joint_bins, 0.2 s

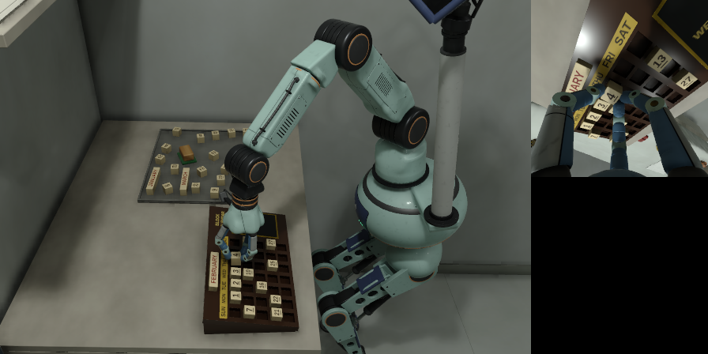R joints -36 27 95 -6 44 -142, 418 322 77, 5 8 -100, -100 -2 -5, 18, tips 0 -32 149, 8 5 146, -10 4 147. Torso joints 198. Base. Camera 443 1186 960, -7 -80 -60, -100 7 2

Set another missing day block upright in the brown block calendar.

128 130 128 128 127 128 6 128 128 128 128 128 128 128 128 128 128 128 128 128
